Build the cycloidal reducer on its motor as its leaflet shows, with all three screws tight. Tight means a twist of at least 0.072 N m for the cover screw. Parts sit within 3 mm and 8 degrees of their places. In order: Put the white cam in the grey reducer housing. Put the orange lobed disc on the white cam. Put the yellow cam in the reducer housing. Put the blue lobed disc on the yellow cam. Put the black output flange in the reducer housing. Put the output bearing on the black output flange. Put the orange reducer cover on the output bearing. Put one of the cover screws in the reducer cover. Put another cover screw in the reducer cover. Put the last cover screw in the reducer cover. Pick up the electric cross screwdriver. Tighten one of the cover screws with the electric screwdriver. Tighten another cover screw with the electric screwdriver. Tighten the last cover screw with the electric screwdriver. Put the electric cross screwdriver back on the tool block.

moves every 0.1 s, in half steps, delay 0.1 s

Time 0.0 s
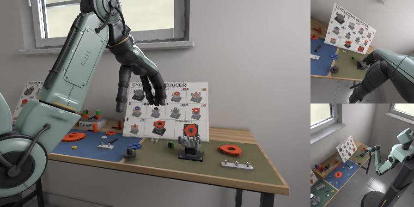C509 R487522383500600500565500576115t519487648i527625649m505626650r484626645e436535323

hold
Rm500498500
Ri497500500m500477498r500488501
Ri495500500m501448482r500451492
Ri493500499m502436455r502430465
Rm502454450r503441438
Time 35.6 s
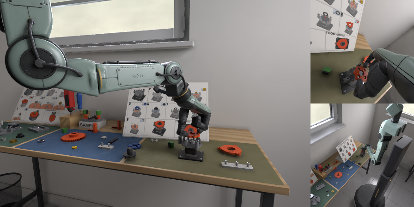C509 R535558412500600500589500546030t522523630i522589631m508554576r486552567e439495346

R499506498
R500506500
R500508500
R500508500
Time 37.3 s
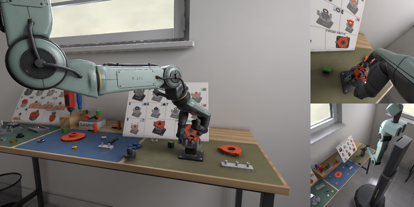C509 R535560412500600500589500546031t522522631i522590632m508554576r486552567e439495346

R497468500t500499501m500499503r500499502
R500462500t500499500i500501501m500499507r500499506
R500476500m500498509r500499506
Ri500501500m500499508r500499507
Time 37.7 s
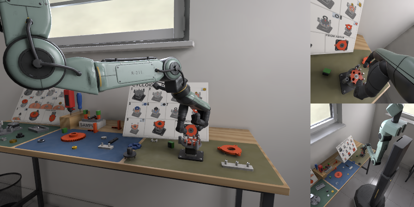C509 R535553412500600500589500546032t522521632i521591634m508552583r486550573e439495345

R500500500t499500500m500500506r500499506
Rm500501504r500498505
R495498504500498500500t500502497i500498497r500499503
R478496517500490500500t501506497i501494497
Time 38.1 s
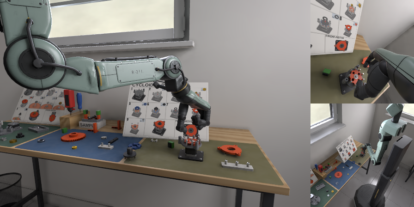C509 R535553412500600500589500546031t521521631i521591633m508552589r486548579e439495345

R456496531500482500500t501509497i501492498m500500501
R432500550500474500500t500510499i501490500
R418504561500468500500i500495500
R411508561500466500500t501502500i501495500
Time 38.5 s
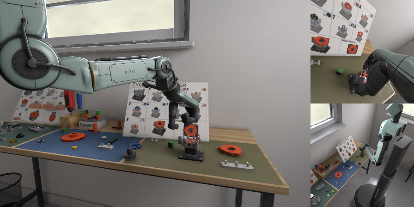C509 R521553422501600499579500562015t522532629i523581631m508552590r486549579e435495343

R408508561501466502500t501499500
R408506558501466502500t501500500
R407506556501464502500t500502500
R407506556502464503500t500501499i500498499m500500499
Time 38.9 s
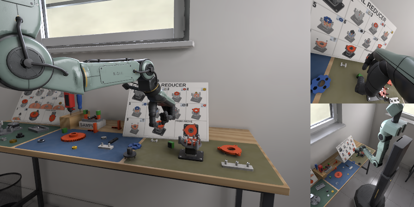C509 R501555434501600499560500580013t523533629i524578631m508552590r486549579e433495340

R404506556502464503500t499500500i499500500m499500500
R402506550501466502500t500501500i500501500
R401504546501466502500i500501500
R399504542502464503500t500501500
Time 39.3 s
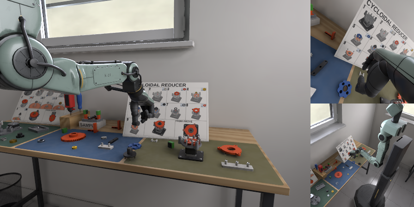C509 R479556445501600499537500593012t522534629i523578631m507552590r486549579e434495339

R396504539501464504500m501500500
R397502534500466503500
R395500528501466502500
R391500523502464503500
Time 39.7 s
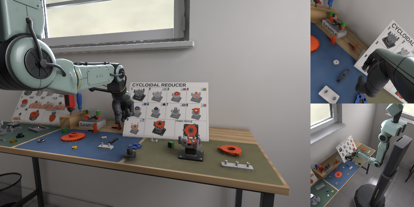C509 R456556452501600499511501599012t522534629i523578630m508552590r486549579e435495339

R391502519501464504500
R393508519500464503500
R398520518501466502500
R410538514501468504500
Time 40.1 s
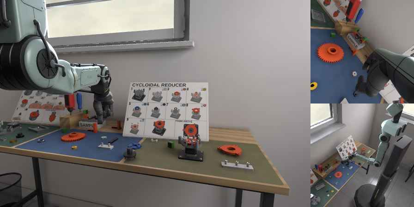C509 R433559456502600500484501599012t522534629i523578630m508552590r486549579e436495342

R429552512501470504500
R460558508501478502500
R487552503501488502500
R498528501
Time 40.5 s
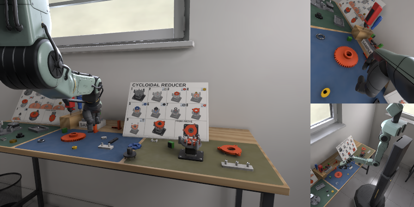C509 R423570458501600500468501595012t522534629i523578630m508552590r486549579e436495347

hold
hold
R493500485500484500500
R488500471500468500500
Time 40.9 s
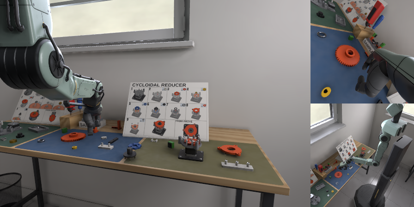C509 R422571456500600500463500593012t522534629i523578630m508552590r486549579e436495346

R486500465500464500500
R487500467500464503500
R487500467498464501500
R486500468500464500500
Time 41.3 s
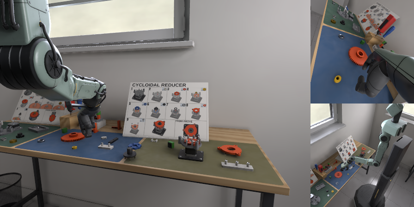C509 R419571449500600500439500579012t522534629i523578630m508552590r486549579e436495344

R486500468500466500500
R487500467498466501500
R489502466498464501500
R487504467498464501500
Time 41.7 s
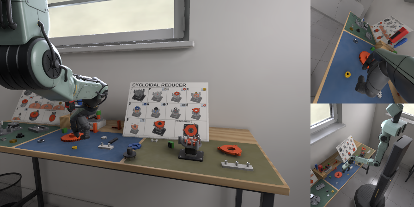C509 R416571441500600501420500560012t522534629i523578630m508552590r486549579e436495343

R486506468498464501500
R487508470497466500500
R492516476497470500500
R495524484498474501500
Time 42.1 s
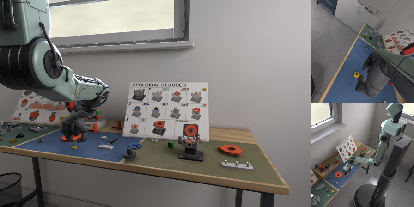C509 R414574435500600500407500537012t522534629i523578630m508552590r486549579e436495345

R497526492500484500500
R499522498
R500512500
R500504500
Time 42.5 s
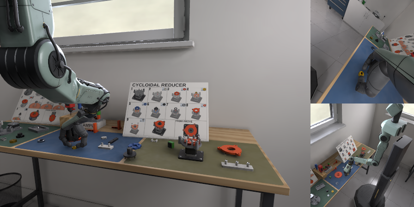C509 R413578434500600500405500531012t522534629i523578630m508552590r486549579e437495348

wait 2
Rt500502500i500498500
Rt500505500i501495500
hold
Ri501495500
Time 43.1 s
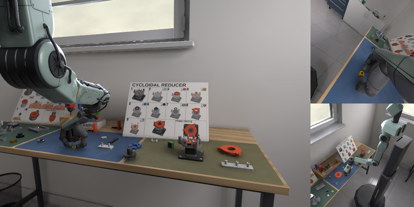C509 R413578434500600500405500531008t522537629i524575630m508552590r486549579e437495348

Ri500495500
Rt500501500i500495500
Rt500498499i500499499
Rt500501498i500498498m500500497r500500498
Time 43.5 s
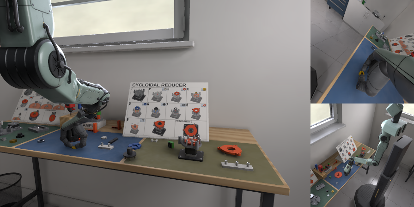C509 R413578434500600500405500531005t522538629i524571631m508552590r486549579e437495348

R500500500m500499496r500500496
R500492500t500504499i500497499
R500484500m500500496r500500497
R500474500t500502500i500498500m500500496r500500497
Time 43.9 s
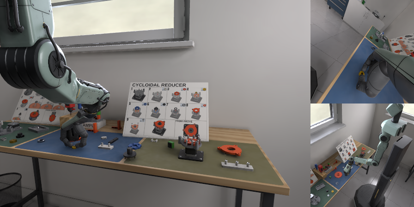C509 R413577434500600500405500531004t522538628i524571630m508551586r486549576e437495348

R500470500r500501497
R502480499m500501498
Rt500503499i500497499
hold
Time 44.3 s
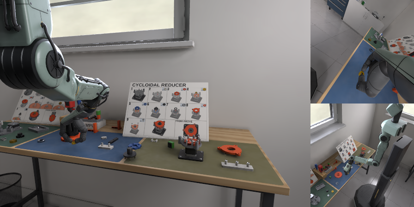C509 R413572434500600500405500531005t522538629i524571631m508552582r486550573e437495346

hold
R502476503498516501500
R508454504498530501500
R518450504500536500500
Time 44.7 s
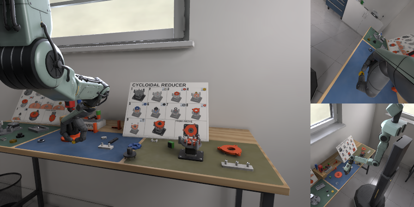C509 R414569434500600499408500539005t522538629i524571631m508553581r486550573e436495343

R525454506502538499500
R533460510500538500500t501504499i501496498
R538468514500536500500m500500499r500501499
R544476514500536500500t501505498i501495498m500500498r500501498
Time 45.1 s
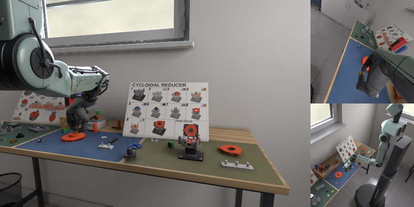C509 R420559436499600500422500563005t522538629i524571631m508553581r486550572e435495336

R547480515500538500500m500500497r500501497
R549484515500538497500m500500497r500501497
R548488513500536497500m500501497r500501497
R549492515500536497500
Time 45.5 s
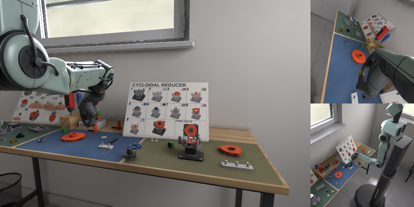C509 R430555439500600500443500582005t522538629i524570631m508553578r486551569e434494333

R551496517499538498500
R551496517500538500500
R551496517502536499500
R551498514500536497500
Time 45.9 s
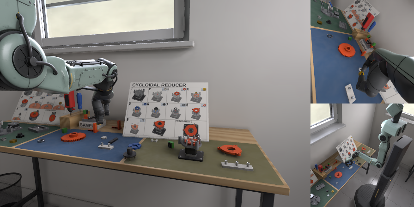C509 R442554443499600500469500595005t522538629i524570631m508554576r486552568e433494333

R552498515500538497500
R552500515500538497500
R553500513500538497500
R552500508500538497500
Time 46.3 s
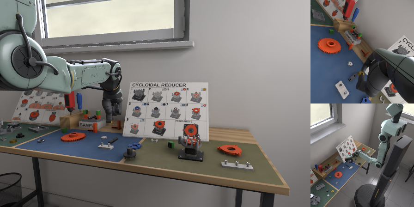C509 R453553446500600500498500600005t522538629i524570631m508554576r486552568e433494334

R552500505500536500500
R554500504500536500500
R552502503499538498500
R551502501500538497500
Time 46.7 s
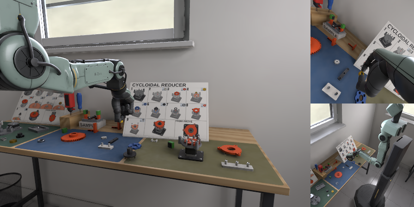C509 R465553448499600500526500597005t522538629i524570631m508554576r486552568e434495336

R553500500500536497500
R554500494499536498500
R554500491499538498500
R551500488499538498500
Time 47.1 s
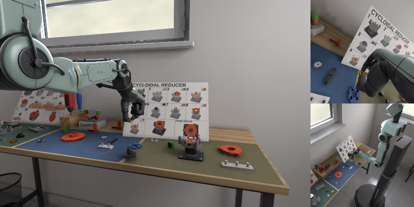C509 R477553447499600500552500585005t522538629i524570631m508554576r486552568e434495339

R550500487499538498500
R551502484499538498500
R549502482499536498500
R548500481499536498500
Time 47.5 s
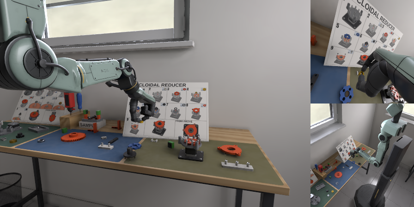C509 R488554444499600500575500567005t522538629i524570631m508554576r486552568e435495341

R547500476499538498500
R546500475499538498500
R546500472499538498500
R545500470497538500500
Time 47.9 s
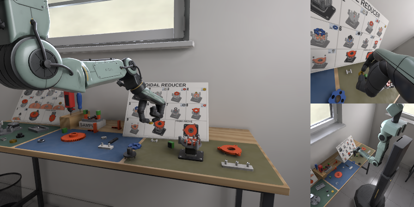C509 R498553440499600501589500546005t522538629i524570631m508554576r486552568e436495343

R542500470497536500500
R541500468499536498500
R543500467499538498500
R543500467497538500500
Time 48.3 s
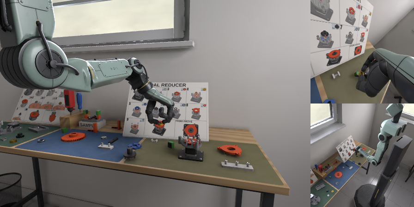C509 R509553432499600501599501515005t522538629i524570631m508554576r486552568e439495348

R542500465497538500500
R540500467499536498500
R540500467499536498500
R541500468497538500500
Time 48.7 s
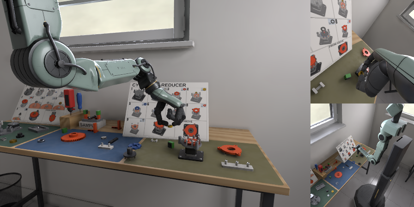C509 R518554424499600500599501487005t522538629i524570631m508554576r486552568e442494352

R543500467497538500500
R541500468499536498500
R540500467499536498500t500504498
R540502467500538500500t500505498i501495497
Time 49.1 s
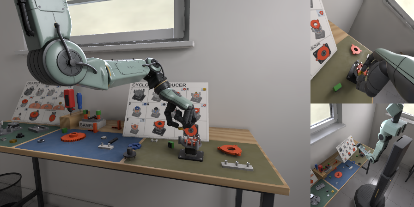C509 R527554417500600500591500459005t522538629i524570631m508554576r486552568e447493357

R537510469498536501500t500504498r500500501
R524520482497522500500t500505498
R509528495499508498500
R500520500t500505498
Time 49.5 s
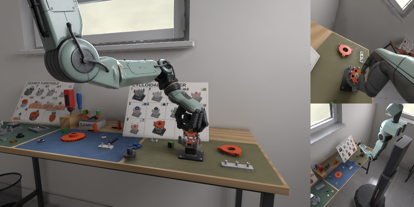C509 R534557412499600500581500441005t522537629i524570631m508554576r486552568e451492361

R499504498500500500500t500503499i500497499m500500501r500499501
Rm500499503r500499502
R500500500m500499504r500499503
hold
